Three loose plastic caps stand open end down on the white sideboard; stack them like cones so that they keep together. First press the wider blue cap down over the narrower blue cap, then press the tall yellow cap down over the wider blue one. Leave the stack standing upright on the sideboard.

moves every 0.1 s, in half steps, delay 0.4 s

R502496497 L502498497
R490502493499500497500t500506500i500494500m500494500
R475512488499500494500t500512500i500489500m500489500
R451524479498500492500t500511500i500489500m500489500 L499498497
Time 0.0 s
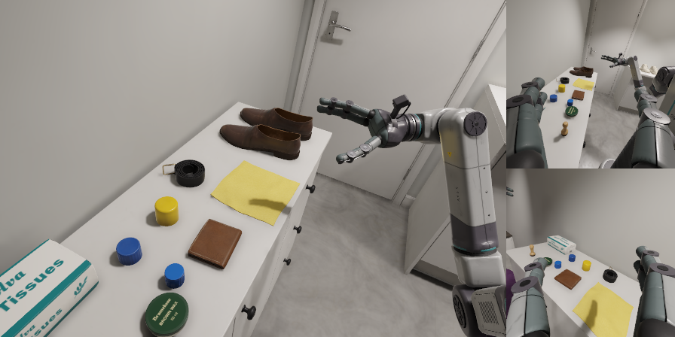C539 R550579383401507487486474596126t500425646i512574647m488574647e633636320 L466563244531507595594485470126t500575645i512426647m488426647e492634154

R431536473498500489500t500509499i500490499m500490499
R418542468497500486500t500507500i500489500m500489500
R412546466497498483500t500506500i500489500m500489500
R410546465497498483500t500506500i500488500m500488500
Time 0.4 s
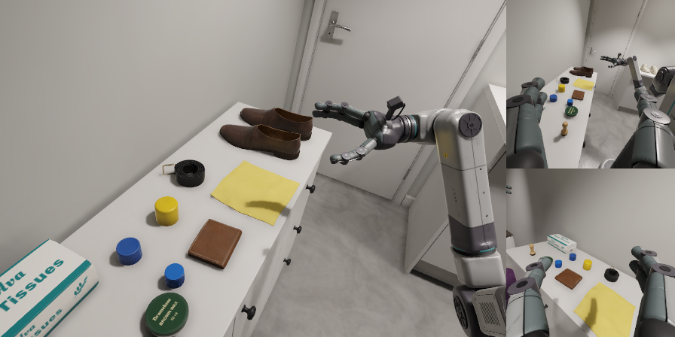C539 R547581382401510487485475596113t500434646i512565647m488565647e633636320 L466563244531507595594485470126t500575645i512426647m488426647e492634154

R410548465497500483500t500506500i500496500m500496500
R410548465497500483500t500507500i500496500m500496500
R412546466497500483500t500508500i500497500m500497500
R410548465497500483500t500502500i500495500m500495500
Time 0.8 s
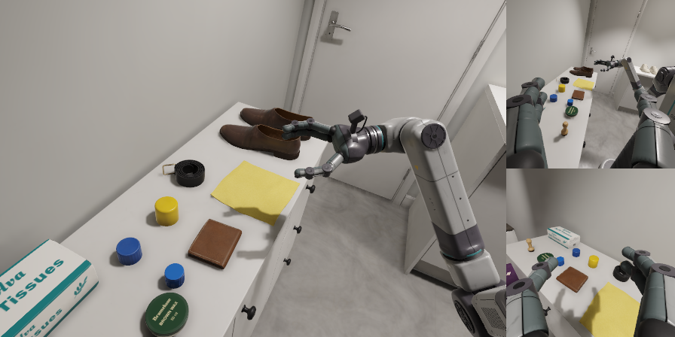C539 R529591376403520486482479596091t500443646i512552647m488552647e633636321 L466563244531507595594485470126t500575645i512426647m488426647e492634154

R408548464497500483500t500515499i500484499m500484499
R408548464497500483500t500502500i500499500m500499500
R410546468497500483500t500508500i500496500m500496500
R409546467497500483500t500496500i500507500m500507500
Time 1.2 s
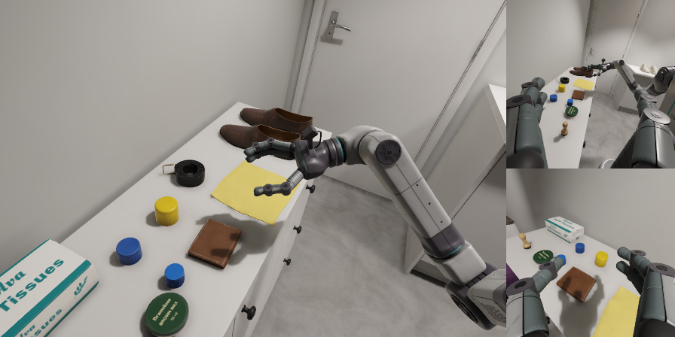C539 R510602369406531485479484597077t500451646i512546647m488546647e633633327 L466563244531507595594485470126t500575645i512426647m488426647e492634154

R412546466497500483500
R410546465497500483500
R409546467496500485500e409506520
R413544468496500485500e405512508
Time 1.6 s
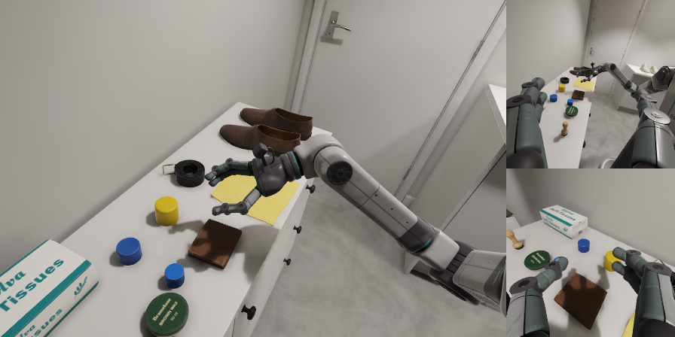C539 R491613362411542483477490597064t500459646i512540647m488540647e626629337 L466563244531507595594485470126t500575645i512426647m488426647e492634154

R416544467496500485500
R427536472497500486500
R445526477500500490500
R467514485499500494500
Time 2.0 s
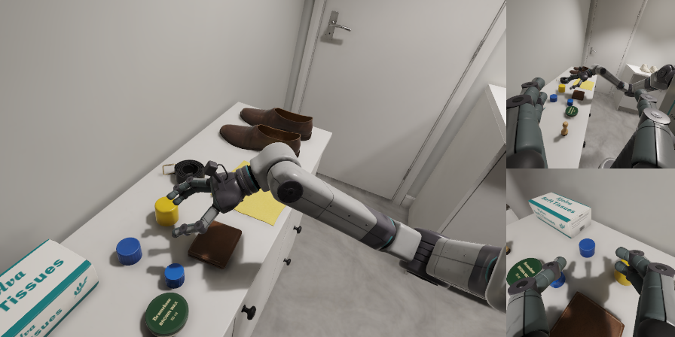C539 R472624356416551481476496597072t500455646i512544647m488544647e610628344 L466563244531507595594485470126t500575645i512426647m488426647e492634154

hold
R499498497
hold
hold
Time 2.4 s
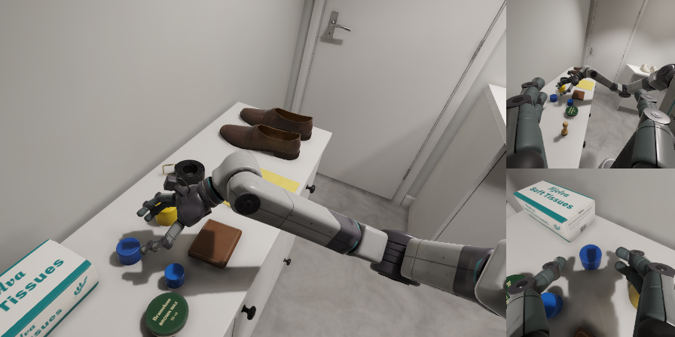C539 R458632351421558480475500597072t500455646i512544647m488544647e594630344 L466563244531507595594485470126t500575645i512426647m488426647e492634154

hold
hold
R504494498
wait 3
R491512496t500503500i500497500m500497500
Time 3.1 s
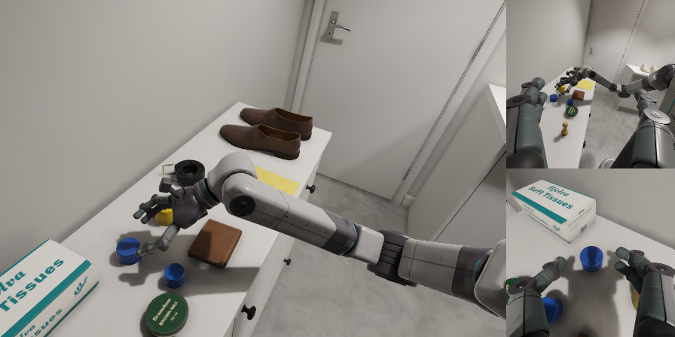C539 R457632350422559480475500597072t500455646i512544647m488544647e592630344 L466563244531507595594485470126t500575645i512426647m488426647e492634154

R482528495t500505500i500495500m500495500
R474542492i500495500m500495500
R472544491t500505500i500495500m500495500
R477540491t500502500i500499500m500499500
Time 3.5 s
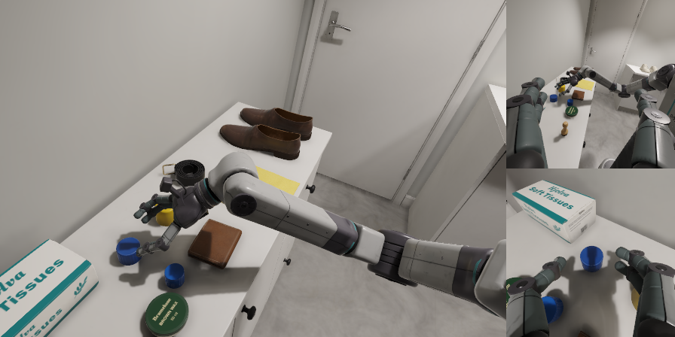C539 R457632350422559480475500597072t500455646i512544647m488544647e592630344 L466563244531507595594485470126t500575645i512426647m488426647e492634154

R481532492t500507499i500494500m500494500
R489518495t500502500i500499500m500499500
R497504498t500508499i500493499m500493499
Rt500499500i500499500m500499500
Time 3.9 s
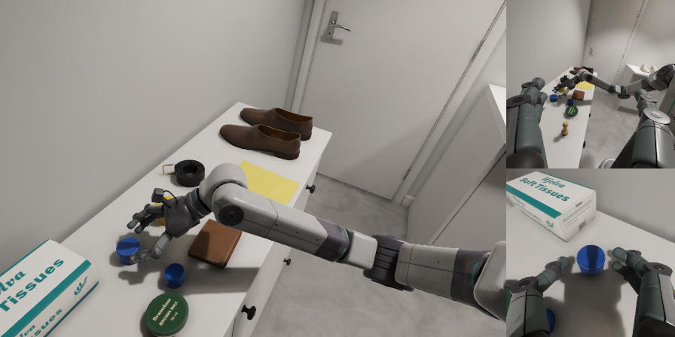C539 R452640350422559480475500597062t500460646i512539647m488539647e589632341 L466563244531507595594485470126t500575645i512426647m488426647e492634154

Rt500502500i500498500m500498500
Rt500504500i500496500m500496500
Ri500495500m500495500
Rt500505500i500495500m500495500
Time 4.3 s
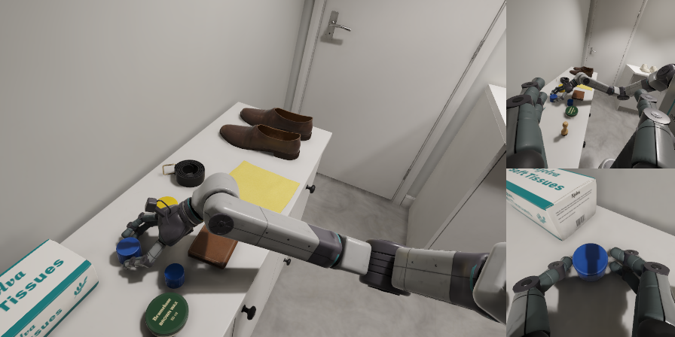C539 R449645349422559480475500597053t500465645i512536646m488536646e587633340 L466563244531507595594485470126t500575645i512426647m488426647e492634154

Rt500501500i500500501m500500501
Rt500506498i500496499m500496499
Rt500513497i500491498m500491498
Rt500516496i500487497m500487497
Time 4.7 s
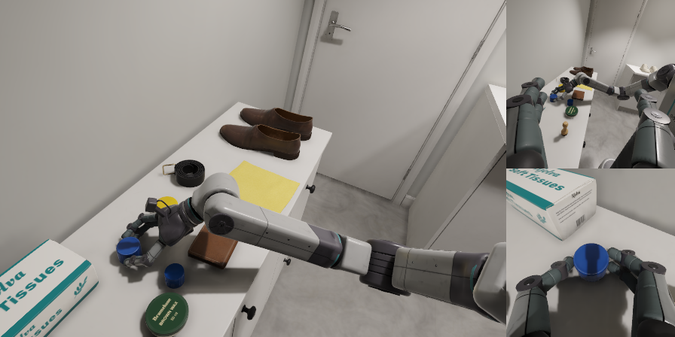C539 R449645349422559480475500597046t500468645i512531646m488532646e587633340 L466563244531507595594485470126t500575645i512426647m488426647e492634154

hold
Rt500516496i500487497m500486497
hold
hold
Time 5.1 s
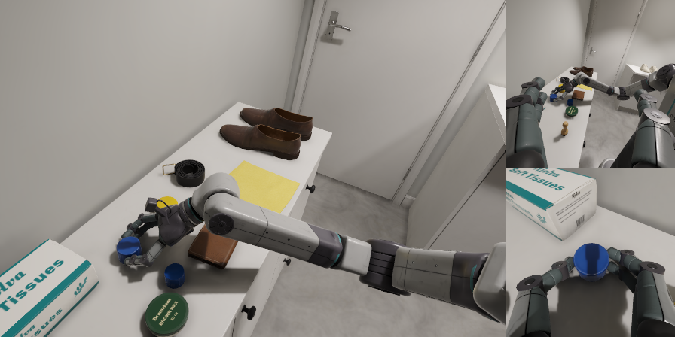C539 R449645349422559480475500597044t500470645i512531646m488531646e587633340 L466563244531507595594485470126t500575645i512426647m488426647e492634154

R502480497
R505462496500498500500
R513440492500496500500
R523434487500492500500
R542444478500482500500
R556466471500472500500
